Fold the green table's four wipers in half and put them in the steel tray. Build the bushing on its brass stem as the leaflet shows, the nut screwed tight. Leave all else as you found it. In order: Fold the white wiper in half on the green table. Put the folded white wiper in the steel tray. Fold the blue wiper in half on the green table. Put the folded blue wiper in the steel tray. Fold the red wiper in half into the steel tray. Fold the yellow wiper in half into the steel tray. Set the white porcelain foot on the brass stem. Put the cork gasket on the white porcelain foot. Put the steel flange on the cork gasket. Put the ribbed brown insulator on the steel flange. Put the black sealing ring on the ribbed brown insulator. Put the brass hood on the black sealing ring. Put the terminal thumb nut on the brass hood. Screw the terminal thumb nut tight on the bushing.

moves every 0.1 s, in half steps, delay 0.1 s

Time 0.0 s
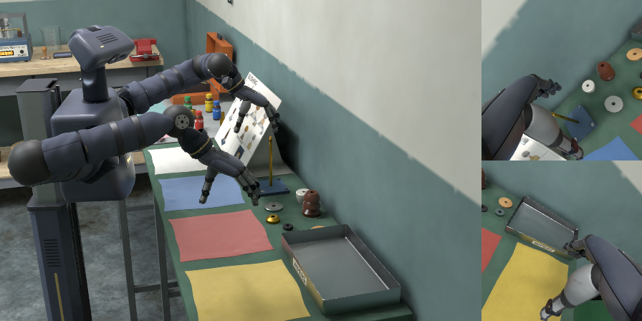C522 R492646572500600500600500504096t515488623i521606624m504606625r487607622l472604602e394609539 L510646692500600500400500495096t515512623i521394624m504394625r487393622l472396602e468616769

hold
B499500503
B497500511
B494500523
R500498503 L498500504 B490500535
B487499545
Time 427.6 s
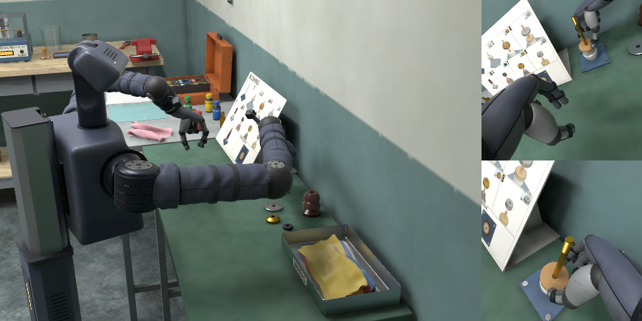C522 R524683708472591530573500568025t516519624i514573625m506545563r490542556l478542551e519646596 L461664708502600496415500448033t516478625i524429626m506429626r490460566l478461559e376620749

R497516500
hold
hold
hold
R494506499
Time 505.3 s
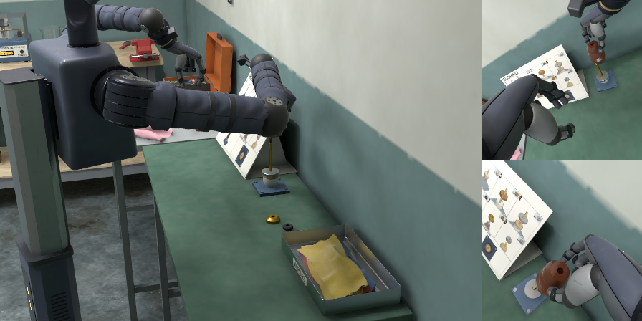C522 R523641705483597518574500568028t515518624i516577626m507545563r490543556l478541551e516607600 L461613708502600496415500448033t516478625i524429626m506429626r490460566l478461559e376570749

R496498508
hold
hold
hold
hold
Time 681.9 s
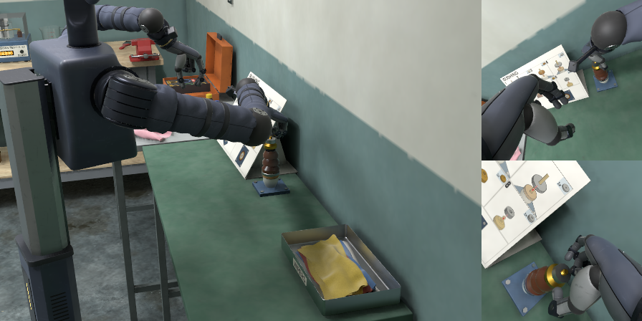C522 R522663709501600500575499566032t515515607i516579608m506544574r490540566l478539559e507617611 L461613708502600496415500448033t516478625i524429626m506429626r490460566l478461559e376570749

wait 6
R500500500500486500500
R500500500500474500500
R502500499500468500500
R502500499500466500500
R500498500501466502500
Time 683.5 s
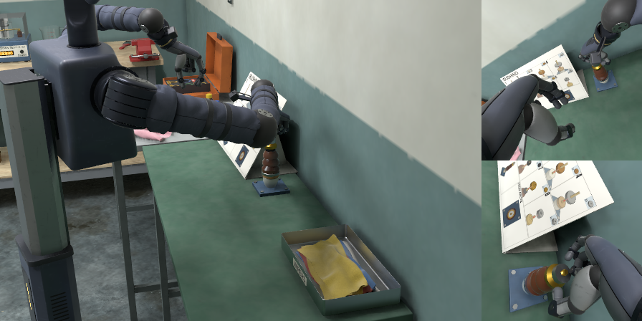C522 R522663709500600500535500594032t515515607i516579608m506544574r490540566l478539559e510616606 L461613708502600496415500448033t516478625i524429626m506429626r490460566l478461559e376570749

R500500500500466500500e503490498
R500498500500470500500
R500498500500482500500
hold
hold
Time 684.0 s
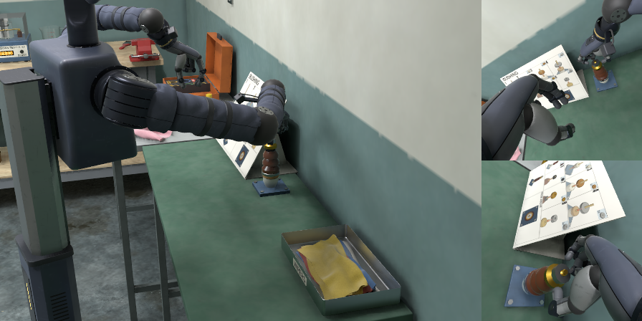C522 R522663709500600500512500599032t515515607i516579608m506544574r490540566l478539559e510615606 L461613708502600496415500448033t516478625i524429626m506429626r490460566l478461559e376570749

Rt501504499i501496499
Rt501505499i501495499
hold
Rt501505500i500495500
Ri500495500
Ri500495500
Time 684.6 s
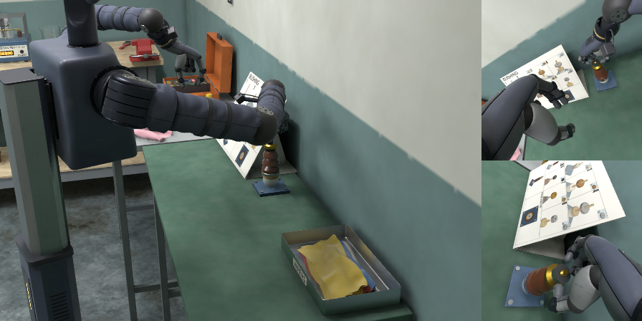C522 R522663709500600500512500599024t516520606i517574607m506544574r490540566l478539559e510615606 L461613708502600496415500448033t516478625i524429626m506429626r490460566l478461559e376570749

Rt500502500i500495500
Ri500495500
Rt500503500i500495500
Rt501503500i501495500
Rt500500499i500499500
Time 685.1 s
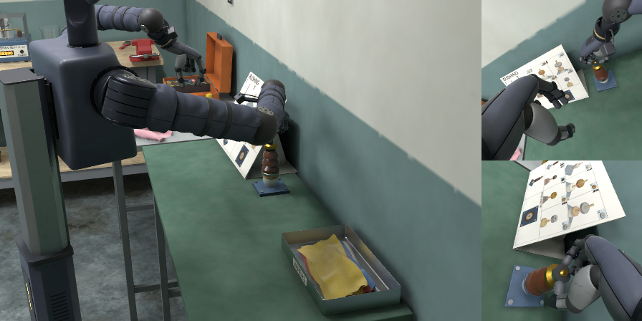C522 R522663709500600500512500599016t517524607i517566608m506544574r490540566l478539559e510615606 L461613708502600496415500448033t516478625i524429626m506429626r490460566l478461559e376570749

Rt501508497i502491496m500500499r500500498l501501499
Rt501518493i503483491m500500497r500500497l501501498
Rt503524490i505478486l501501497
Rm500500497r500500497
Rt503525488i505476485m500500497r500500497l500500498
R500500500500500500500m500500497r500500497l500500498
Rm500500497r500500497l500500498
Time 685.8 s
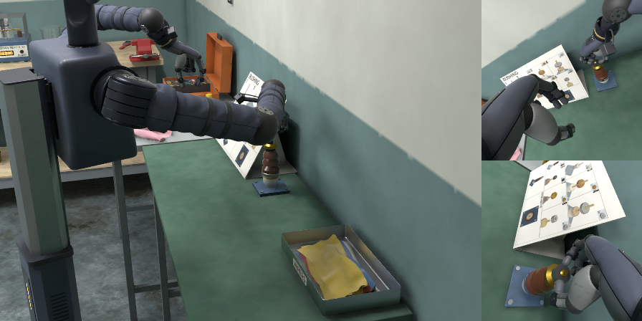C522 R522663709500600500512500599015t517525607i517566608m506544570r490540562l479540556e510615606 L461613708502600496415500448033t516478625i524429626m506429626r490460566l478461559e376570749

hold
Rm500500497r500501497l500501498
hold
hold
Rm500501497r500501498l500501498
hold
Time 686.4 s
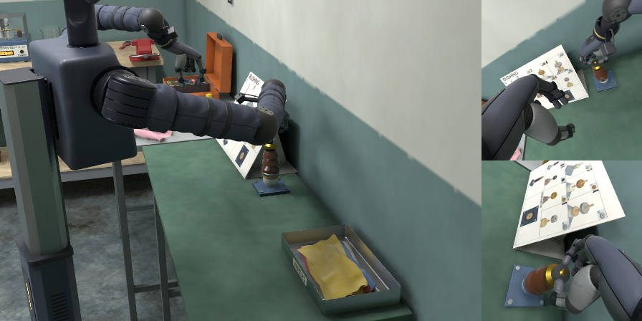C522 R522663709500600500512500599014t517526607i518566609m506544565r490541558l478541553e510615606 L461613708502600496415500448033t516478625i524429626m506429626r490460566l478461559e376570749

hold
Rr499501499
hold
R500500500
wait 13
R500500500500502500500
R500500500500504500500
R500500500500508500500
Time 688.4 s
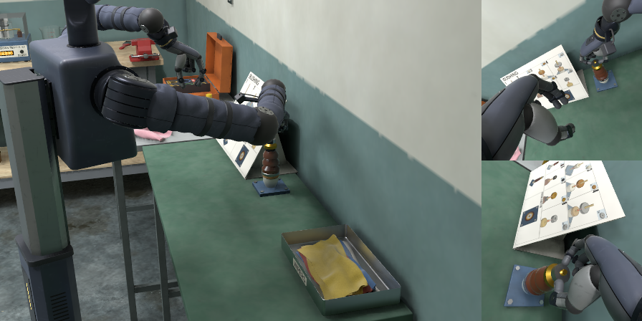C522 R522663709500600500512500599015t517526607i518566609m506545563r490542556l478542551e510615606 L461613708502600496415500448033t516478625i524429626m506429626r490460566l478461559e376570749

R500500500500508500500
R500500500500508500500
R500502500500510500500
R500502500500510500500
R500502500500508500500
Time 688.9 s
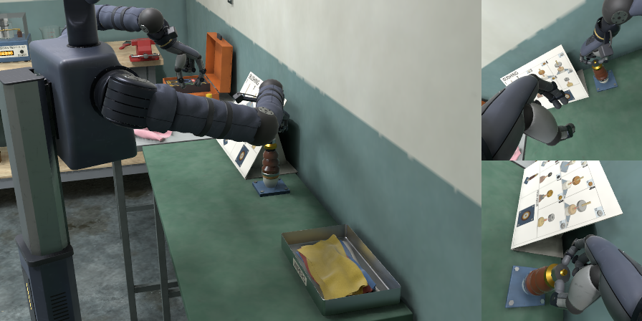C522 R522663709500600500518500598015t516526607i518567609m506545563r490542556l478542551e510615606 L461613708502600496415500448033t516478625i524429626m506429626r490460566l478461559e376570749

R500502500500508500500
R502502499500510500500
R502502499500510500500
R503502500500510500500
R503502500500510500500
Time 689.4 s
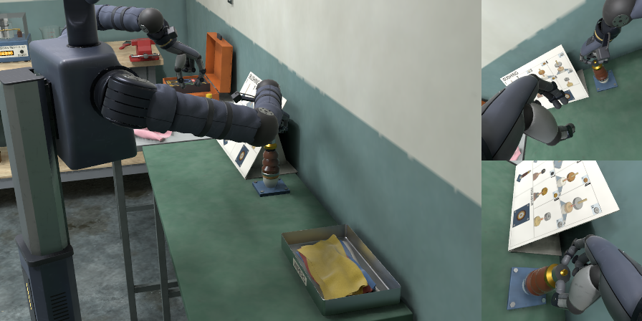C522 R522663709500600501525499597015t514526607i519567609m506545563r490542556l478542551e510615605 L461613708502600496415500448033t516478625i524429626m506429626r490460566l478461559e376570749

R503502500500510500500
R503502500498510501500t507524487i504475484r500501500
R503502500499510498500
R503502500499510498500
R504502499500510500500
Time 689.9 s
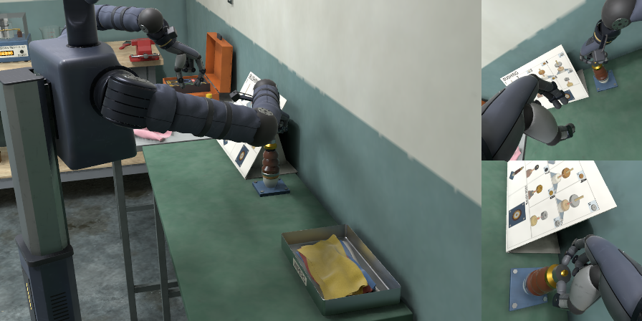C522 R522663709500600500532500595015t512526607i518567609m506545563r490543556l478542551e510615606 L461613708502600496415500448033t516478625i524429626m506429626r490460566l478461559e376570749

R504502499500510500500
R504502499500508500500t510525487
R504502499500506500500
R504502499500506500500
R504502499500506500500
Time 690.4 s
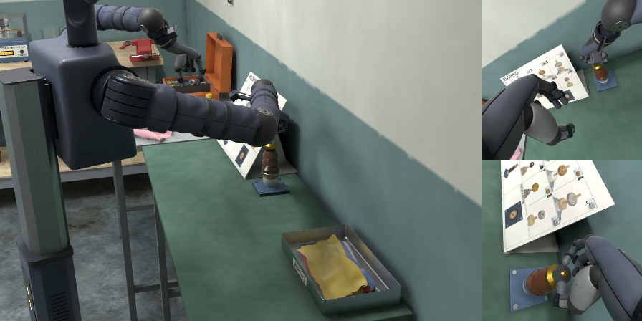C522 R522663709500600500536499593015t512526607i518567609m506545563r490543556l478542551e510615606 L461613708502600496415500448033t516478625i524429626m506429626r490460566l478461559e376570749

R504502499500506500500
R504502499500506500500
R504502499500508500500
hold
R503502498500506500500
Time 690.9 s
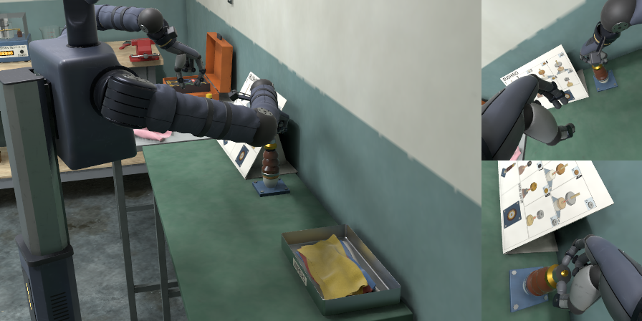C522 R522663709500600500538500592015t512526607i518567609m506545563r490543556l478542551e510615606 L461613708502600496415500448033t516478625i524429626m506429626r490460566l478461559e376570749

R503502498500506500500t511525486
R504502499500506500500
R503502498500506500500
R503502498500508500500
hold
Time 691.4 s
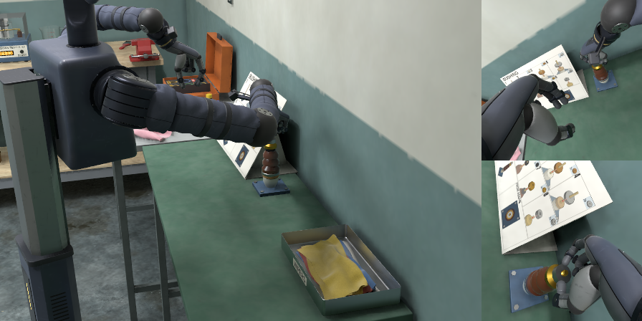C522 R522663709500600501540500592015t513526607i518567609m506545563r490543556l478542551e510616606 L461613708502600496415500448033t516478625i524429626m506429626r490460566l478461559e376570749

R503502498500506500500
R503502498500506500500
R503502498500508500500t512525487
hold
hold
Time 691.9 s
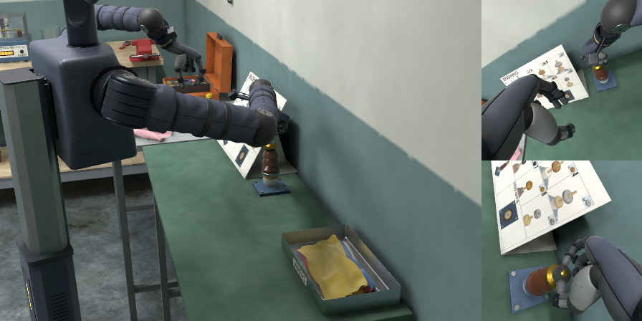C522 R522663709500600501543499590015t513526607i518567609m506545563r490543556l478542551e510616606 L461613708502600496415500448033t516478625i524429626m506429626r490460566l478461559e376570749

R502502499500506500500
R502502499500508500500
hold
R502502499500508500500
hold
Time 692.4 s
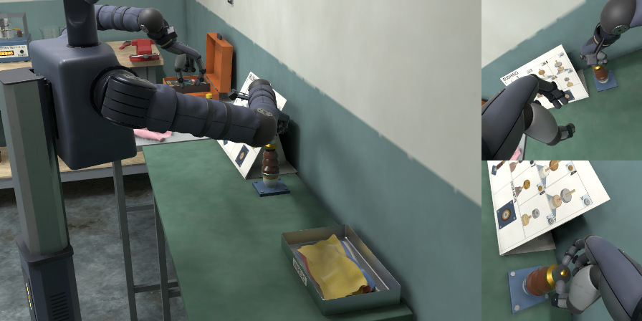C522 R522663709500600501545500590015t514526607i518567609m506545563r490543556l478542551e510616606 L461613708502600496415500448033t516478625i524429626m506429626r490460566l478461559e376570749

hold
R502502499500506500500
hold
R503502498499506498500
hold
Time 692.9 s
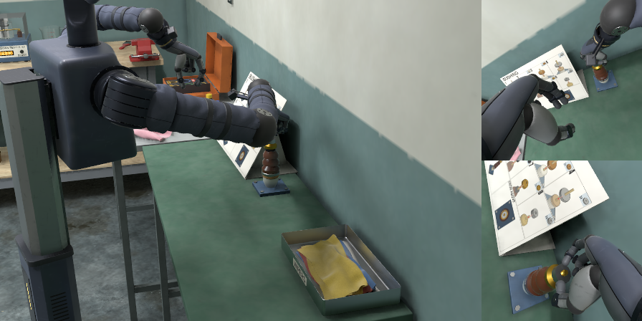C522 R522663709500600501546500589015t514526607i518567609m506545563r490543556l478542551e510616606 L461613708502600496415500448033t516478625i524429626m506429626r490460566l478461559e376570749

hold
Rt509520491i503481490
Rt504507498i501493497
Rt500499500i500501500
Rt499498500i499502500
Rt499496500i499504500
R500500500t499495501i499505500
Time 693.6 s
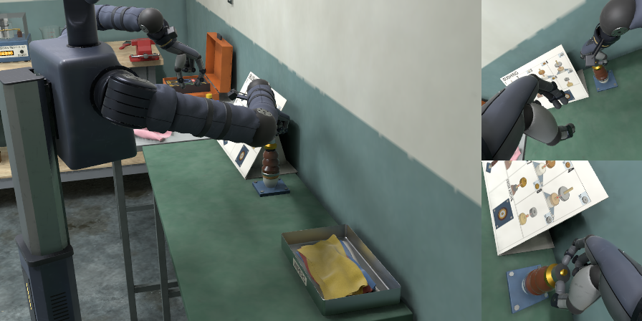C522 R522663709501600500548500588017t515525607i518568609m506545563r490543556l478542551e510616607 L461613708502600496415500448033t516478625i524429626m506429626r490460566l478461559e376570749

Rt499489502i498513499m500499505r500499502l500499504
Rt501493500i498509499m500498507r500498506l500499503
Rm500498508r500499504l501498506
Rt502500499m500500506r500499503l501499503
Ri500499500m500501504r500498503l500500503
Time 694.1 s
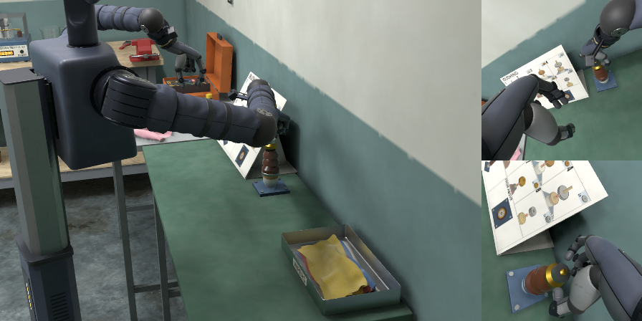C522 R522664709501600500549500587031t514515608i516579608m506543569r490541561l478540555e509616607 L461613708502600496415500448033t516478625i524429626m506429626r490460566l478461559e376570749

Rm500501503r500498504l500500502
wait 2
Rr500501501l501500501
Rr500501501
Rr500501501
Rl500499501
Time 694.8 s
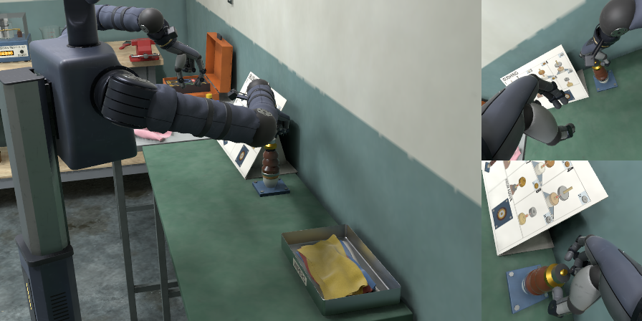C522 R522663709501600500549500587031t515515607i516579608m506544574r490540566l479539559e509616607 L461613708502600496415500448033t516478625i524429626m506429626r490460566l478461559e376570749

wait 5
R500500500501506502500
R500500500501512502500
R499500498500514500500
R497500500500514500500
R500500500500514500500
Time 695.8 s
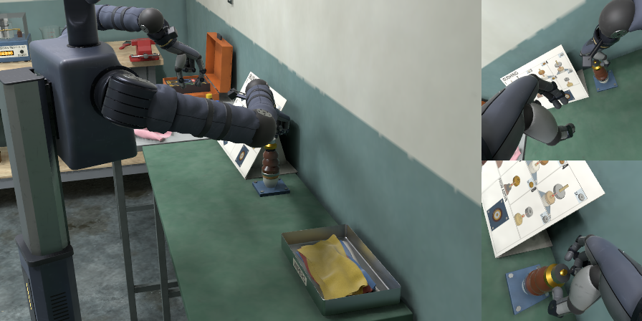C522 R522663709500600501555500584031t515515607i516579608m506544574r490540566l478539560e509616607 L461613708502600496415500448033t516478625i524429626m506429626r490460566l478461559e376570749

R500500500500512500500
R500500500499512498500
R499500498500514500500
R500498500500514500500
R500500500500514500500
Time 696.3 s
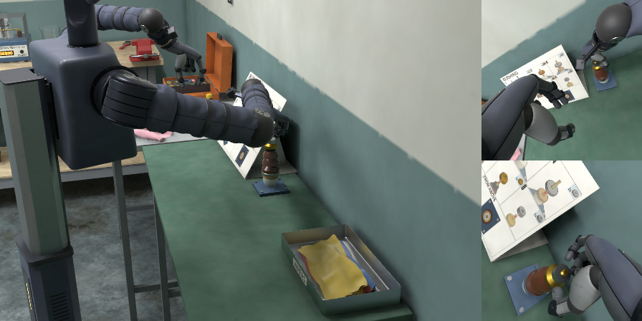C522 R522663709500600500565500576031t515515607i516579608m506544574r490540566l478539560e508617609 L461613708502600496415500448033t516478625i524429626m506429626r490460566l478461559e376570749

R500500500500514500500
R499500498500512500500
R500498500500508500500
hold
hold
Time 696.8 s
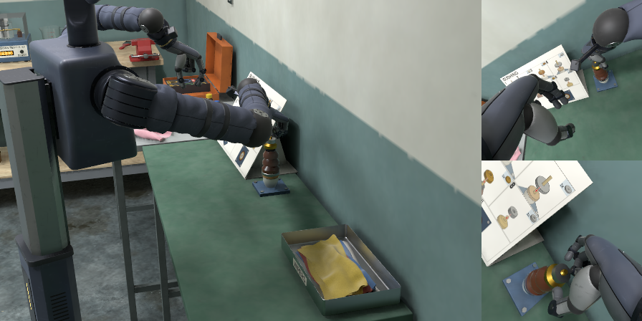C522 R522663709500600501573500569031t515515607i516579608m506544574r490540566l478539560e507617610 L461613708502600496415500448033t516478625i524429626m506429626r490460566l478461559e376570749

hold
Rt501505499i501495500
hold
Rt501504499
Rt500504500i500495500
Rt500503500i500494500
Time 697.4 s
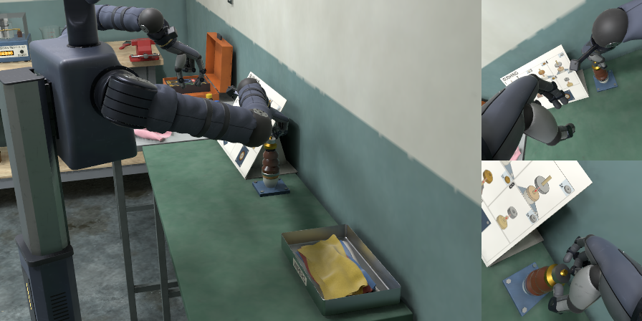C522 R522663709500600501573500569024t516520607i517574608m506544574r490540566l478539560e507617611 L461613708502600496415500448033t516478625i524429626m506429626r490460566l478461559e376570749

hold
Rt501502500i501494500
Ri501494500
Rt501503500i501497500
R499500498t500504500i500500499
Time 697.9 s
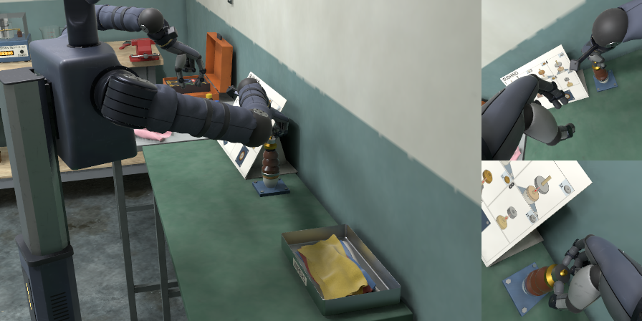C522 R522663709500600501573500569017t517523607i517566609m506544574r490540566l478539560e507617611 L461613708502600496415500448033t516478625i524429626m506429626r490460566l478461559e376570749

Rt500503498i501495497
Rt501512495i503485493m500500497r500500498l501501498
Rt502520491i504478488r500500497
Rt502523489i504476485m500500497l501500497
Rt502524489i504475485m500500497r500500497l501500497
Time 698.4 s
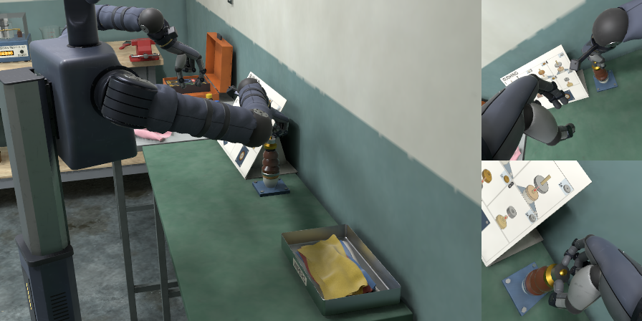C522 R522663709500600500573500568015t518525606i519566608m506544571r490540564l479540558e507617610 L461613708502600496415500448033t516478625i524429626m506429626r490460566l478461559e376570749

Rm500500497r500500497
Rm500500497l500500498
Rt503524488m500500497r500500497l500500498
hold
Rm500500497r500501497l500501498
hold
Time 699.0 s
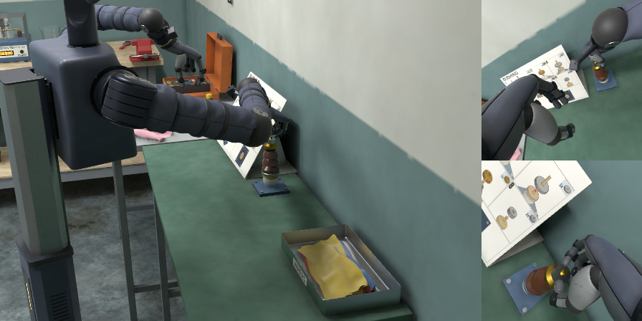C522 R522663709500600500573500568014t517526607i517566609m506544567r490540559l479539554e507617611 L461613708502600496415500448033t516478625i524429626m506429626r490460566l478461559e376570749

Rm500500497r500501498l500501498
hold
hold
R500500500m500501499r500501499l500501499
hold
hold
Rr499502499
R500500500500500500500
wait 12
R500500500500502500500
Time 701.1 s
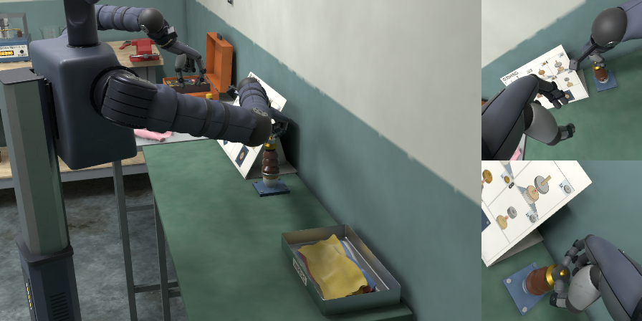C522 R522663709499600500573500568015t517526607i517566609m506545563r490543556l478542551e507617611 L461613708502600496415500448033t516478625i524429626m506429626r490460566l478461559e376570749

R500500500500504500500
R502500499499506498500
R502500499499508498500t503523488i505477485
R502500499500508500500t503518491i504480489m500501499l500501499
R502500499502508499500t503514494i503484492m500501498r500501498
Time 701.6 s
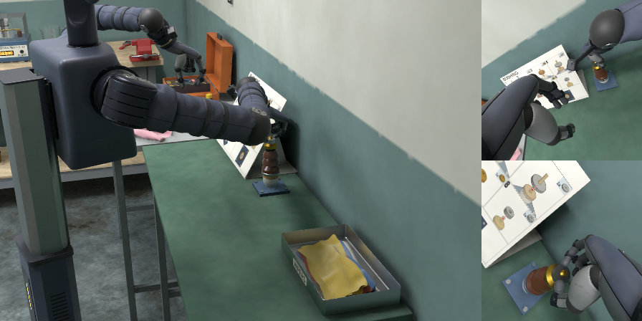C522 R522663709499600499577501564015t516526607i518566609m506545563r490543556l478542551e506617612 L461613708502600496415500448033t516478625i524429626m506429626r490460566l478461559e376570749

R502500499502508499500t503512494i503486493m500501499r500501499
R502500499500508500500t503515493i503483491
R500502500500508500500t503517492i503481490m500500501r500500501
R500500500500508500500t503515493i502484491
R499500498500508500500t504517492i503482490m500499501l501499501
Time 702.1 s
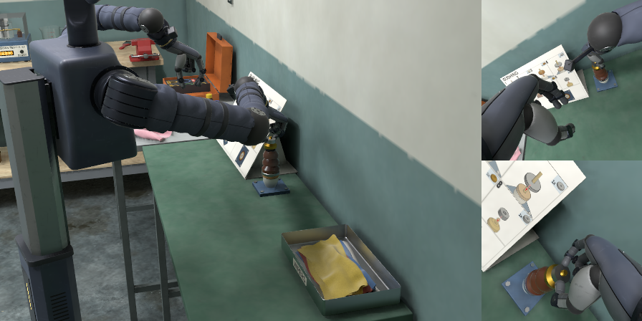C522 R522663709500600500581500559015t516526607i520565609m506546562r490544555l478543550e505617613 L461613708502600496415500448033t516478625i524429626m506429626r490460566l478461559e376570749

R498500501500508500500t503520490i501480488
R499500498500508500500t505517492i503481490
R499500498500508500500t505520490i503480488
R498500501500508500500t504522489i501478486
R497500502500508500500t505524487i501476484
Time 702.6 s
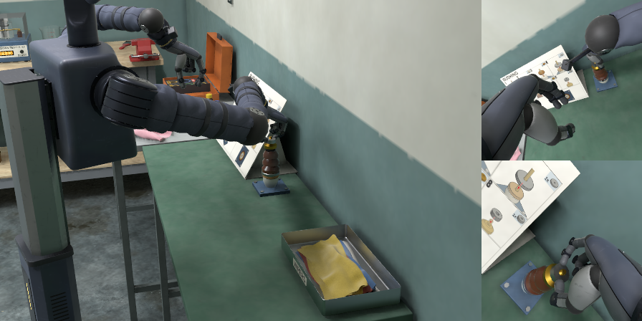C522 R522663709499600500585501553014t515526607i520565609m506545562r490544556l478542551e505617614 L461613708502600496415500448033t516478625i524429626m506429626r490460566l478461559e376570749

R500500497500508500500
R502500496500508500500
R502500496500508500500
R500500497500508500500
hold
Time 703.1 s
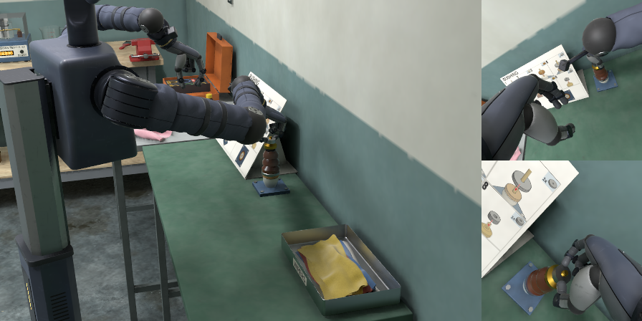C522 R522663709499600500588501548014t512526607i518566609m506545562r490544556l478542551e504617616 L461613708502600495415500448033t516478625i524429626m506429626r490460566l478461559e376570749

R500500497500506500500
hold
R502500496500506500500
Rt511524487
R501500494499506498500
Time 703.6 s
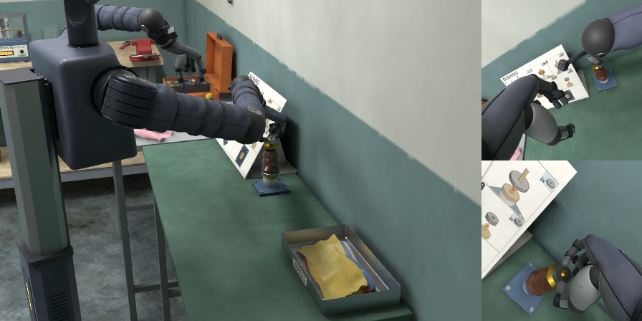C522 R522663709499600500589501546014t512526607i518566609m506545562r490544556l478542551e503618616 L461613708502600495415500448033t516478625i524429626m506429626r490460566l478461559e376570749

hold
R502500496500506500500
hold
R501500494500506500500
Rt512524486
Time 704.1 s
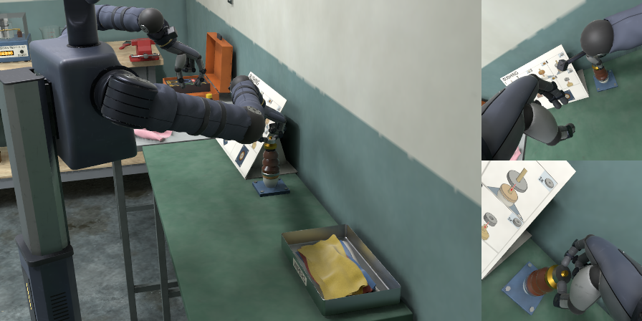C522 R522663709499600500590500544014t512526607i518566609m506545562r490544556l478542551e503618617 L461613708502600495415500448033t516478625i524429626m506429626r490460566l478461559e376570749

R501500494500506500500
R501500494500508500500
hold
R500500497500506500500
R500500497500506500500
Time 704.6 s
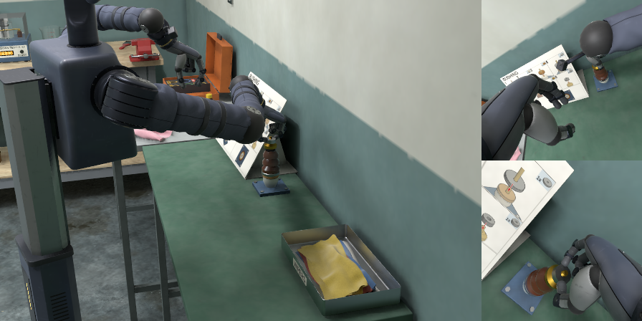C522 R522663709500600500591500542014t512526607i518566609m506545562r490544556l478542551e502618617 L461613708502600495415500448033t516478625i524429626m506429626r490460566l478461559e376570749

R500500497500508500500t513525486i505476485
hold
R499500498500498500500
hold
hold
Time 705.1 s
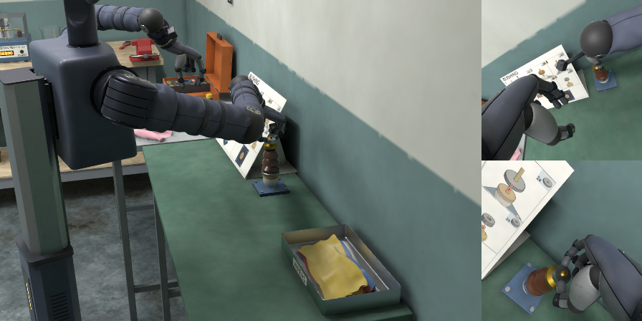C522 R522663709500600500590500543014t513526607i518566609m506545562r490544556l478542551e502618617 L461613708502600495415500448033t516478625i524429626m506429626r490460566l478461559e376570749

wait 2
Rt507514495i502487494
Rt501500500i500499500
Rt500498500i500501500
R500500500t499497500i499503500
Rt499495501i499504500
Rt500492500i499509499m500499503r500499502l500499501
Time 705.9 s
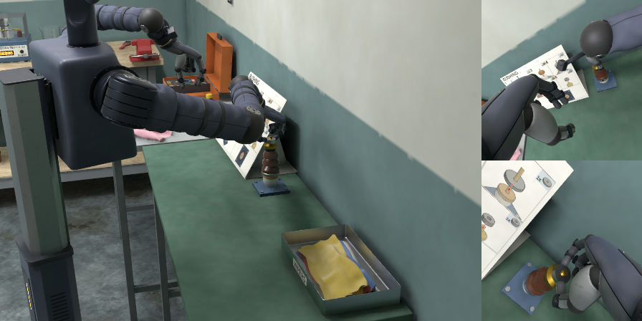C522 R522663709500600500591500542017t513525607i518567609m506545562r490544556l478542551e502618617 L461613708502600496415500448033t516478625i524429626m506429626r490460566l478461559e376570749

Rt501490501i498512499m500499507r500498505l501497503
Rt502494500i499509499m500498507r500499503l501498505
Rt503497500i499504500m500499507r500498506
Rt502500499m500500505r500500504l500500502
Rm500501504l500501503
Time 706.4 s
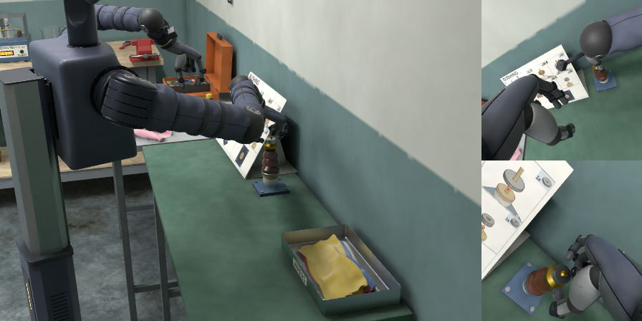C522 R522663709500600500591500542032t514515608i516579608m506543570r490542560l479539555e502618617 L461613708502600496415500448033t516478625i524429626m506429626r490460566l478461559e376570749

Rt501500500r500500502
Rl500500503
hold
Rr500499501
hold
Rr500499501
Rr500500501
hold
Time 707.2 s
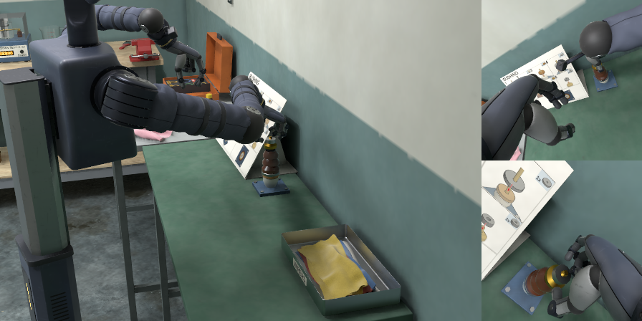C522 R522663709500600500591500542032t516515608i516579609m506544574r490540566l478539559e502618617 L461613708502600496415500448033t516478625i524429626m506429626r490460566l478461559e376570749

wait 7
R500500500500494500500
R500500500500488500500
R500500497500484500500
R500500497500484500500
R500500500500484500500
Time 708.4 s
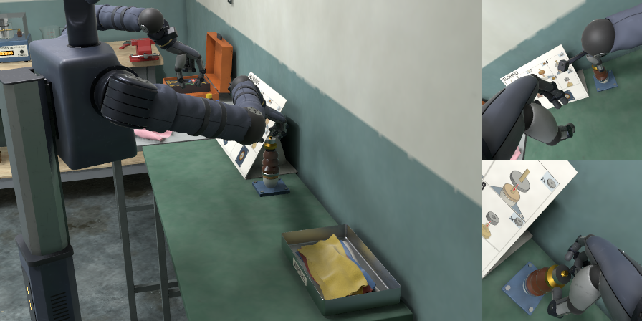C522 R522663709500600500588500548032t516515608i516579609m506544574r490540566l478539559e503618616 L461613708502600496415500448033t516478625i524429626m506429626r490460566l478461559e376570749

R500498500500484500500
R500498500500484500500
R500500500500486500500
R500500500501486502500
R500500500501484502500
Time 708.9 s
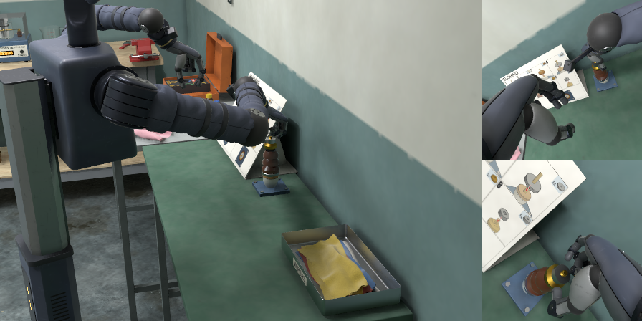C522 R522663709500600500580500561032t516515608i516579609m506544574r490540566l478539559e505618613 L461613708502600496415500448033t516478625i524429626m506429626r490460566l478461559e376570749

R502500499502484499500
R500500500500486500500
R500500500500492500500
hold
hold
